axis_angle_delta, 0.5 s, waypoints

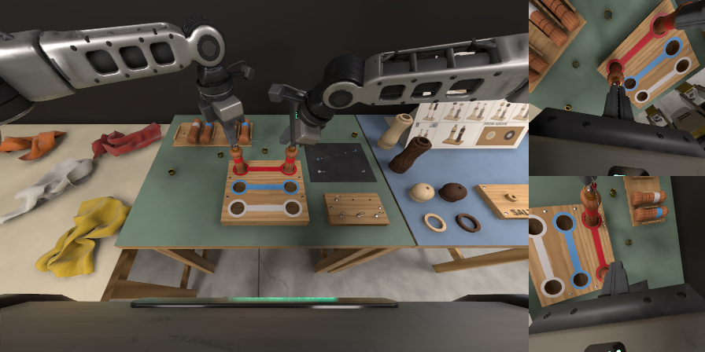R 465 -54 156, 32 34 -88, 94 0 34, 0. L 453 85 168, -3 -7 -100, -83 -56 7, 1. Base. Head 0 55. Camera 112 0 486, 57 0 -82, 0 -100 0

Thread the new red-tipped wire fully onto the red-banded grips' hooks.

right position: 0.0 -0.1 0.0; rotation: -0.53 -0.76 -0.39 0.3
left position: 0.6 0.1 0.0; rotation: 0.01 -0.04 -1.00 57.6; gripper: 0.0
base: -0.1 0.0 0.0
head: -0.4 -0.3
